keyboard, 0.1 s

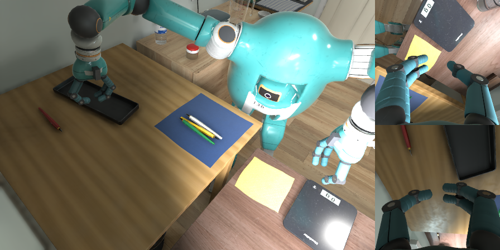R -254 490 538, -13 99 -8, 74 15 66, 18, tips 0 -18 129, 12 17 130, -12 17 130. L 379 504 331, 0 100 1, -11 1 -99, 37, tips 0 28 146, 12 -26 147, -12 -26 147. Base. Camera 622, 4 73 68, 100 -6 0

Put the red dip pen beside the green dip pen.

R> a7 f2 w3 i1 x1 L> x1
